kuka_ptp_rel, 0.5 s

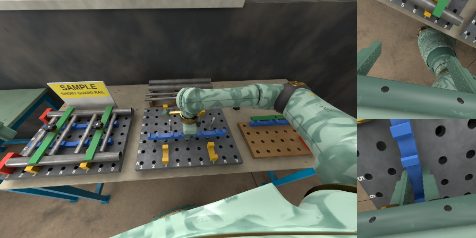R joints 79 37 -88 116 106 -107 34, 407 -131 65, 2 0 -100, 98 -19 2, 20. L joints 170 66 -141 123 -97 114 -172, 348 332 326, 0 -1 -100, 0 -100 1, 110. Torso joints 335. Base. Head -15 51. Camera 142 -20 523, 61 -16 -77, -26 -97 0

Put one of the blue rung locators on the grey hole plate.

R: PTP_REL {A1 -1.82, A2 -0.08, A3 -0.07, A4 -1.39, A5 -1.77, A6 1.16, A7 -1.74}
R: GRIP(0.0)
